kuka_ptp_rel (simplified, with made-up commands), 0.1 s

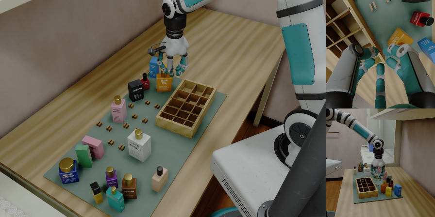R joints -13 25 101 0 54 55, 583 118 896, 0 0 -100, 74 -67 0, 25, tips 0 -20 147, 20 -6 147, 12 17 147, -12 17 147, -19 -6 147. Torso joints 581. Base. Camera -215 538 1545, 66 -31 -69, -42 -91 1

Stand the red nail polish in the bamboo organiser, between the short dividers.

PTP_REL {A1 -1.15, A2 2.72, A3 -4.63, A4 -0.08, A5 2.00, A6 -2.51}
GRIP(25.2)
